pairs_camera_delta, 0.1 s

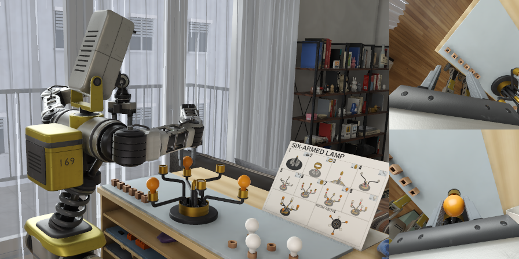R -30 135 1720, -2 99 16, 91 -5 41, 44. L -310 1 1817, -3 98 19, 92 10 -37, 60. Base. Camera 613, 3 -98 -18

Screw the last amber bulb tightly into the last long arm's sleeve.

R: rotation rx=-0.6 ry=+22.2 rz=+3.7 grip=-3 | L: position x=+0 y=+0 z=+0 | base forward=+0 left=+0 turn_left=+0.0
